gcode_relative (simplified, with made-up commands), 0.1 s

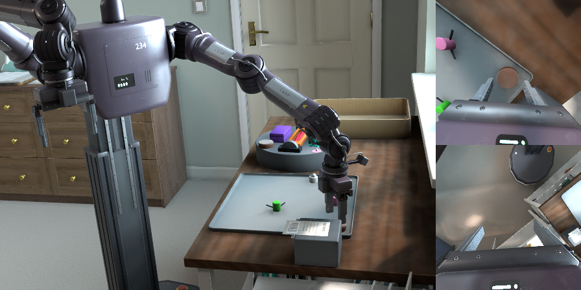R 399 -316 399, 0 0 -100, 0 100 0, 110. L 638 310 51, 0 0 -100, 94 -35 0, 65. Base. Camera 1628 -737 778, -78 53 -33, 58 81 -9

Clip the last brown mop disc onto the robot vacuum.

T2 G91 G1 X-0.3 Y-0.4 Z-1.8
